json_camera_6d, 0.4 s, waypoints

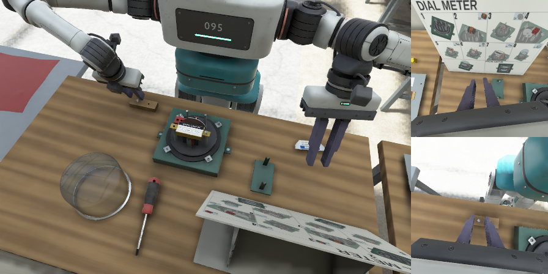R -234 -142 866, 8 20 98, 97 21 -13, 30. L 253 50 580, -4 82 56, -100 -6 2, 22. Base. Camera 1586, 1 -54 -84
{"right": {"position": [-0.234, -0.142, 0.866], "rotation": [0.235, -0.955, 0.181, 0.968, 0.215, -0.126], "gripper": 0.030}, "left": {"position": [0.253, 0.050, 0.580], "rotation": [-0.053, 0.562, -0.825, -0.998, -0.059, 0.024], "gripper": 0.022}, "base": [0.000, 0.000, 0.000]}

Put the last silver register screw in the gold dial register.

{"right": {"position": [-0.234, -0.135, 0.879], "rotation": [0.236, -0.955, 0.181, 0.968, 0.215, -0.126], "gripper": 0.030}, "left": {"position": [0.253, 0.050, 0.580], "rotation": [-0.053, 0.562, -0.825, -0.998, -0.059, 0.024], "gripper": 0.022}, "base": [0.000, 0.000, 0.000]}
